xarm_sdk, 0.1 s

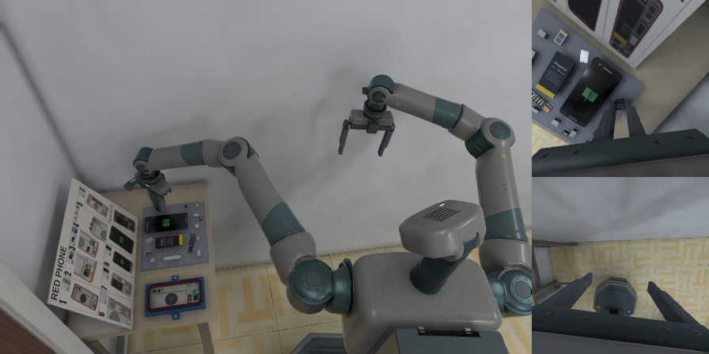R 618 23 289, 0 0 -100, 0 -100 0, 128. L 533 748 30, 0 1 -100, 56 83 1, 21. Base. Camera -321 378 1225, 65 -2 -76, 2 -100 4
right.set_servo_cartesian([618.2, 23.3, 289.3, 179.9, 0.1, 0.0])
right.set_gripper_position(850)
left.set_servo_cartesian([533.4, 747.8, 30.1, 179.7, 0.0, 146.3])
left.set_gripper_position(141)
base.move(0.0, 0.0, 0.0)

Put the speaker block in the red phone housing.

right.set_servo_cartesian([618.4, 23.2, 289.1, 179.9, 0.1, 0.0])
left.set_servo_cartesian([526.2, 744.1, 46.4, 179.7, -0.1, 149.3])
left.set_gripper_position(113)
base.move(0.0, 0.1, 0.0)
